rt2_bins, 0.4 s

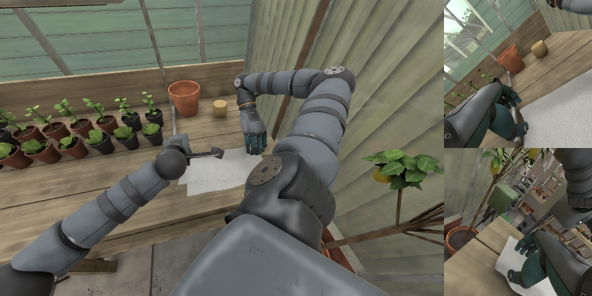R 175 -437 51, -13 12 -98, -73 66 18, 42, tips 15 18 124, 21 75 125, 4 75 125, -13 76 121, -28 78 109. L 363 -273 52, 18 -17 -97, -68 69 -24, 42, tips 15 -18 124, 21 -76 125, 4 -75 125, -12 -76 122, -27 -78 109. Camera 94 -71 466, 33 -55 -77, -85 -52 0

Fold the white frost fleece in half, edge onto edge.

0 97 167 129 132 133 123 143 128 128 128 128 128 128 128 128 128 128 128 128 128 128 128 123 151 128 123 112 130 142 128 128 128 128 128 128 128 128 128 128 128 128 128 128 128
